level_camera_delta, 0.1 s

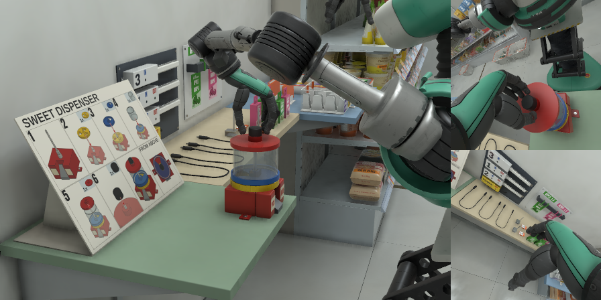R 341 145 1631, 0 100 0, -89 0 45, 96, tips 15 -12 123, 21 106 124, 4 106 125, -13 107 122, -28 104 102. L 63 347 1248, 0 100 -1, -99 -1 -12, 37, tips 15 -20 125, 21 -73 126, 4 -72 125, -13 -73 122, -27 -75 109. Base. Camera 539, 0 30 95, 100 1 0

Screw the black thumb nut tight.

R500500500 L501499500501444500501t500500500m500500500r500500500l500500500 B500500500
